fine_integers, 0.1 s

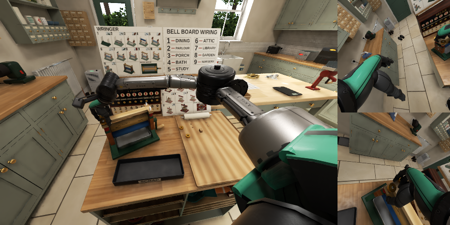R 576 20 229, 0 0 -100, 84 55 0, 32, tips 15 15 124, 15 80 125, 6 43 73, -10 40 62, -21 39 57. L 420 338 505, 0 0 -100, -100 0 0, 96, tips 15 12 123, 21 -106 124, 4 -106 125, -13 -107 122, -28 -104 102. Base. Head -29 35. Camera 90 -43 572, 70 -40 -59, -49 -87 1
57579,2044,22909,14970,27586,34,3229,1497,1459,12424,1541,8041,12487,647,4337,7255,-1033,4036,6236,-2146,3928,5722,41952,33783,50521,22193,-22205,-17,9600,1504,1198,12309,2110,-10565,12424,399,-10618,12530,-1255,-10691,12154,-2815,-10437,10222,0,0,0,-5121,6092

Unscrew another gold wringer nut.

57588,2051,22922,14972,27583,36,3255,1510,1360,12424,1537,8020,12489,647,4365,7394,-1041,4012,6474,-2157,3940,5955,41941,33774,50526,22193,-22205,-18,9600,1504,1197,12309,2110,-10563,12424,399,-10617,12530,-1255,-10691,12153,-2815,-10437,10222,10,4,2,-5116,6092
